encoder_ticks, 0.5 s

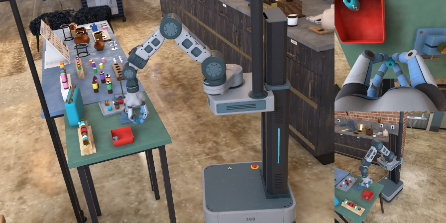R joints -62 61 33 106 0 41 119, 527 152 52, 0 0 -100, -47 -88 0, 22, tips 0 -20 157, 20 0 157, 0 21 158, -21 0 157. Torso joints 571. Base. Camera 173 1872 1013, 10 -87 -47, -99 -5 -12
1345,2745,2420,3253,2044,2518,3396,22,0,-20,157,20,0,157,0,21,158,-21,0,157,571,0,0,2048

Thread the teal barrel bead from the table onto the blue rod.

1349,2740,2472,3258,2047,2463,3395,7,0,-12,154,9,0,152,0,8,152,-10,0,152,571,0,0,2048
